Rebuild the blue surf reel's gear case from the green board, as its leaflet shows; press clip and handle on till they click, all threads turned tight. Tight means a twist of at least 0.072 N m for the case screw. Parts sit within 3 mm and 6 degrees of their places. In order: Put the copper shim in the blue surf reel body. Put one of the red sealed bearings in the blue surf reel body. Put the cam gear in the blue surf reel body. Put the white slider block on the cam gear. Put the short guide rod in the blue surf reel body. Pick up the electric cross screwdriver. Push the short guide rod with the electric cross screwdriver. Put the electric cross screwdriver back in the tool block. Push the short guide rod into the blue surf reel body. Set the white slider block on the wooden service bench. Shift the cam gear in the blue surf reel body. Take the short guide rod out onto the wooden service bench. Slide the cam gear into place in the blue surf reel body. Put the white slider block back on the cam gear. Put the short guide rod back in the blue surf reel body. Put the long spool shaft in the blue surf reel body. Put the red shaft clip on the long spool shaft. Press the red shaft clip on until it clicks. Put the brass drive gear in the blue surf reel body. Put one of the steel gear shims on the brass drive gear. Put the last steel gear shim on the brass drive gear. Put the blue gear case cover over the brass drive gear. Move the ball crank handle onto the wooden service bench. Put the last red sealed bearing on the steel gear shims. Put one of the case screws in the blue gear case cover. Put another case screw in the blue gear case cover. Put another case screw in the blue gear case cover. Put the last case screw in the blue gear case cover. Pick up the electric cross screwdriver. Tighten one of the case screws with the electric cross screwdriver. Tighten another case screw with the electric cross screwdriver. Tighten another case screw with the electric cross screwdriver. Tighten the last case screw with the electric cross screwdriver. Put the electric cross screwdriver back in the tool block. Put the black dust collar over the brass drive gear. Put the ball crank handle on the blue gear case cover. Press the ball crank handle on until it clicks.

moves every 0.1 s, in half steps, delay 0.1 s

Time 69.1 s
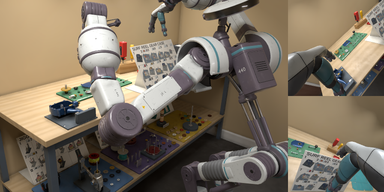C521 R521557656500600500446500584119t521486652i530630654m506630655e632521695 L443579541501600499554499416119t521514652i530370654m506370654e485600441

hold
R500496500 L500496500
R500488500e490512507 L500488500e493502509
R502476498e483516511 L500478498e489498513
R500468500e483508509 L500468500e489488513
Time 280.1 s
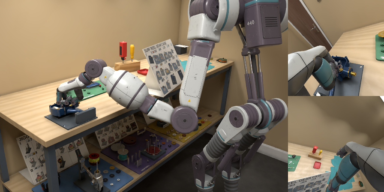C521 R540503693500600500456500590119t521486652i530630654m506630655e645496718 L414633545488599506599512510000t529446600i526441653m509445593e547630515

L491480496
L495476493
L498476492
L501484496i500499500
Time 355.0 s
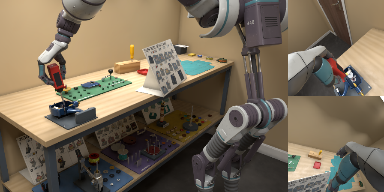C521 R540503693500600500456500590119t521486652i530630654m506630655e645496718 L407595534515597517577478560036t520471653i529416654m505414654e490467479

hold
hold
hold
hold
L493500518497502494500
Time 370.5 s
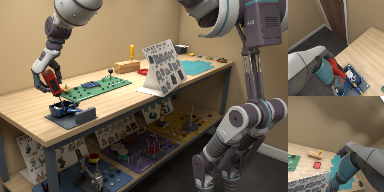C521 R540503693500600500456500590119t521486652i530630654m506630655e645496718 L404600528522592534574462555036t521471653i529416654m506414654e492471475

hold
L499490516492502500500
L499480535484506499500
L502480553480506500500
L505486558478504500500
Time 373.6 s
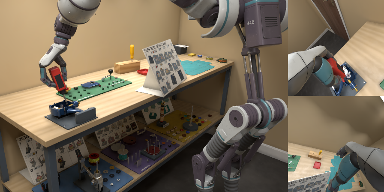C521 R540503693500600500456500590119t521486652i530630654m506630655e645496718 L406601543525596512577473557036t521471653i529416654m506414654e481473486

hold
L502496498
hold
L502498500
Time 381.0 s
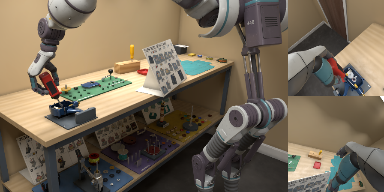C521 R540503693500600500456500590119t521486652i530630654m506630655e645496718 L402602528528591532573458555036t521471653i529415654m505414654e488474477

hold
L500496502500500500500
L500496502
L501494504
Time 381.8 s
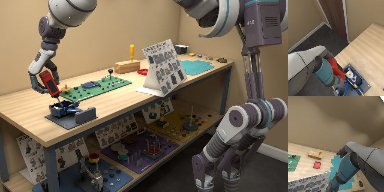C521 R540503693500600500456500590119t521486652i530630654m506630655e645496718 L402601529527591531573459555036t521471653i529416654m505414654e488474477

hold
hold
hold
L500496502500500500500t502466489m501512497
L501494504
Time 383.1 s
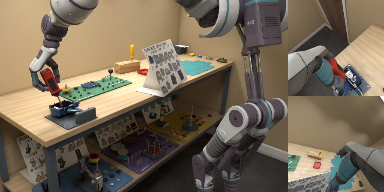C521 R540503693500600500456500590119t521486652i530630654m506630655e645496718 L402599530526592529574462556036t520471653i529415654m505414654e488472478

hold
hold
L503496504500500502500
L505492505498500502500
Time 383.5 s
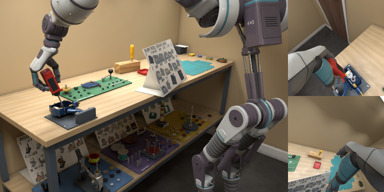C521 R540503693500600500456500590119t521486652i530630654m506630655e645496718 L402599530526592529574462556036t520471653i529415654m505414654e488472478

L505490507496500503500
L505490507494500503500
L507490507494500503500
L505490507497500505500
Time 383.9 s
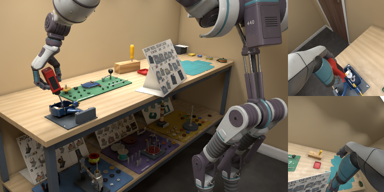C521 R540503693500600500456500590119t521486652i530630654m506630655e645496718 L403598532523594526575465557036t520471653i529415654m505414654e489470479

L505490507497500505500
L507492507496500503500
hold
L500498502498500500500
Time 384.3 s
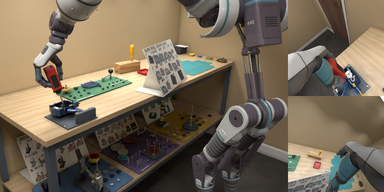C521 R540503693500600500456500590119t521486652i530630654m506630655e645496718 L404596533520595523576469558036t520471653i529415654m505414654e489468480

hold
L500498500
hold
hold
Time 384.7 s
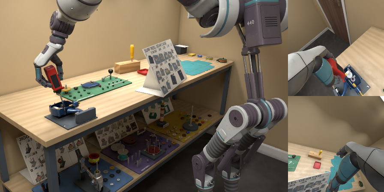C521 R540503693500600500456500590119t521486652i530630654m506630655e645496718 L404596533520595523576470558036t520471653i529415654m505414654e489467481

L493504487506500497500
L485510476509500492500
L479516467512500490500
L478518470514500489500
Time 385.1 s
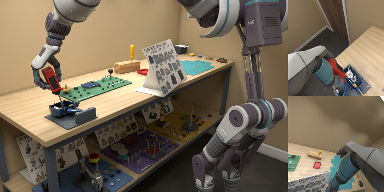C521 R540503693500600500456500590119t521486652i530630654m506630655e645496718 L403598530524593527574465557036t520471653i529415654m505414654e489469479

L483520475511500492500
L489516486507500495500
L497510494
L500504500
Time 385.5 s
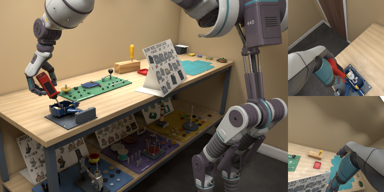C521 R540503692500600500456500590119t521486652i530630654m506630655e645496718 L400602526530589534572456554036t520471653i529415654m505414654e488475477

hold
hold
hold
hold
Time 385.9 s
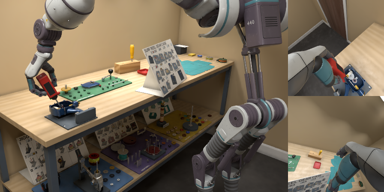C521 R540503693500600500456500590119t521486652i530630654m506630655e645496718 L400603526529590534572456554036t520471653i529415654m505414654e487476477

hold
hold
Lt504466489m501513495
hold
hold
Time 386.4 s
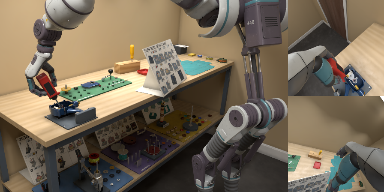C521 R540503693500600500456500590119t521486652i530630654m506630655e645496718 L400603526529590533572456554036t520471653i529415654m505414654e487476477

L502500502
L503502504502498500500
hold
hold
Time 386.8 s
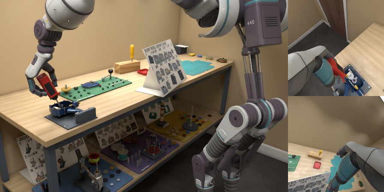C521 R540503693500600500456500590119t521486652i530630654m506630655e645496718 L400603527529589534572456554036t521471653i529415654m505414654e487476477

hold
hold
hold
L502498500
hold
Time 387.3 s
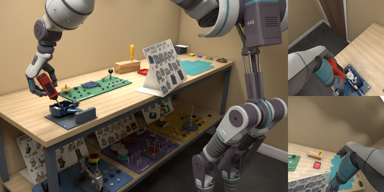C521 R540503693500600500456500590119t521486652i530630654m506630655e645496718 L400603527529589534572456554036t521471653i529415654m505414654e487476477

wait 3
L502498498
L501498496
hold
hold
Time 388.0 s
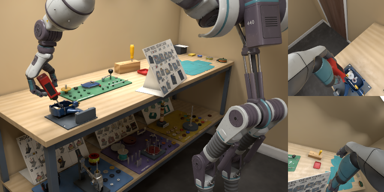C521 R540503693500600500456500590119t521486652i530630654m506630655e645496718 L400603526529589534572456554036t521471653i529415654m505414654e487476477

L500498500
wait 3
L502498502
L503498504
L503496504
L503496504
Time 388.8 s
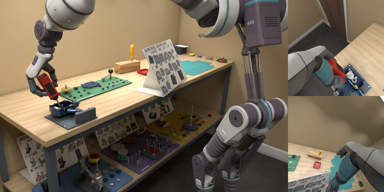C521 R540503693500600500456500590119t521486652i530630654m506630655e645496718 L400603527529589534572456554036t521471653i529415654m505414654e487476477

hold
L503498504
L503496504
hold
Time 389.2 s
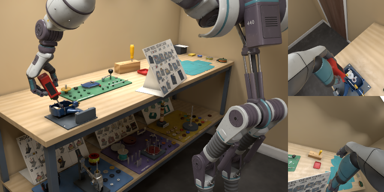C521 R540503693500600500456500590119t521486652i530630654m506630655e645496718 L401603527529589534572456554036t521471653i529416654m505414654e487475477

L502494502
L500492502
L498490500
L498492500
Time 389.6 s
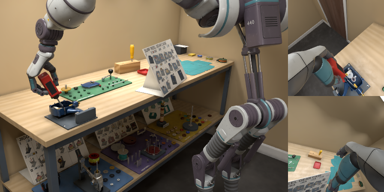C521 R540503693500600500456500590119t521486652i530630654m506630655e645496718 L401602528529589534572456554036t521471653i529416654m505414654e488475477

L498492500
L498492502
L498490502
L498490502
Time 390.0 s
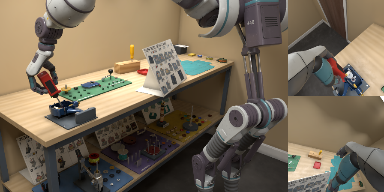C521 R540503693500600500456500590119t521486652i530630654m506630655e645496718 L401601528529589535572456554036t521471653i529416654m505414654e488475477

L498492502
L499494504
L497494505
L495494505
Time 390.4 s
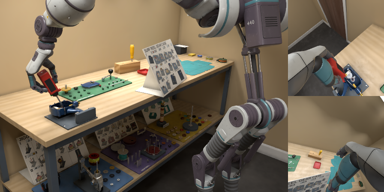C521 R540503693500600500456500590119t521486652i530630654m506630655e645496718 L400600529529589534572456554036t521471653i529416654m505414654e488475477

L495494507
L495496507
L495496507
L495498507
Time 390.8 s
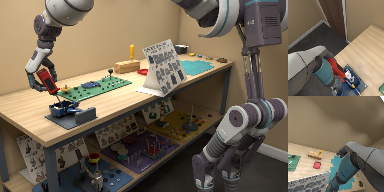C521 R540503693500600500456500590119t521486652i530630654m506630655e645496718 L399599530529589534572456554036t521471653i529415654m505414654e487475477

L496498509
L496498509
L495498507
L497498505
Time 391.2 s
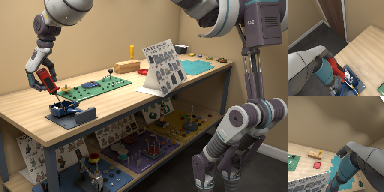C521 R540503693500600500456500590119t521486652i530630654m506630655e645496718 L398599532529589534572456554036t521471653i529416654m505414654e486476478

L498498502
hold
hold
L511490516493504503500e501492506
L524484532485506507500e499480515
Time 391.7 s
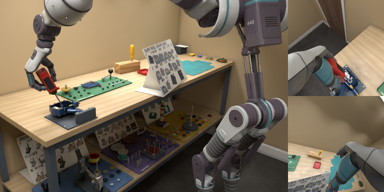C521 R540503693500600500456500590119t521486652i530630654m506630655e645496718 L398599532529589534572456554036t521471653i529416654m505414654e486476478

L532486541479506508500e496472521
L535490542477506508500
L528500537480504504500
L518508529484502501500
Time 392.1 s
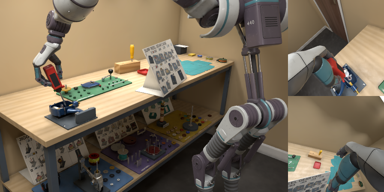C521 R540503693500600500456500590119t521486652i530630654m506630655e645496718 L403597539525595520576468556036t521471653i529416654m505414654e485471483

L509514517490502500500
L505516507
L504510501
L504502499
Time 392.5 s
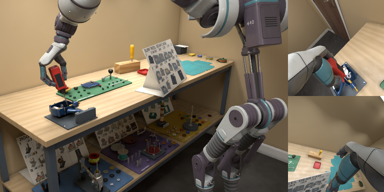C521 R540503693500600500456500590119t521486652i530630654m506630655e645496718 L406600543524596512577473558036t521471653i529416654m505414654e481472486

hold
L502498500
hold
hold
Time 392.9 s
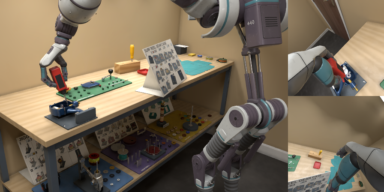C521 R540503693500600500456500590119t521486652i530630654m506630655e645496718 L406600543525596512577473558036t521471653i529416654m505414654e481472486

hold
hold
L500496498
hold
L502496498t505466489
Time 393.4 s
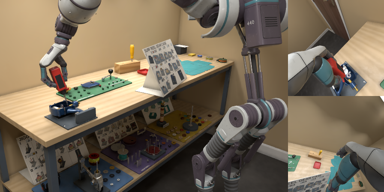C521 R540503693500600500456500590119t521486652i530630654m506630655e645496718 L406600543525596512577473558036t521471653i529416654m505414654e481472486

hold
hold
L502498498
hold
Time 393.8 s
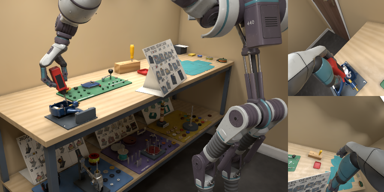C521 R540503693500600500456500590119t521486652i530630654m506630655e645496718 L407600542525596512577473558036t522471653i529415654m505414654e482472486

hold
hold
L502498500
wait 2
L502496498
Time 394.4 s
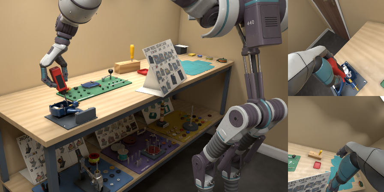C521 R540503693500600500456500590119t521486652i530630654m506630655e645496718 L407601542525596512577473558036t522471653i529415654m505414654e482471486

Lt502466489
L500496500
L498496502
L498490500
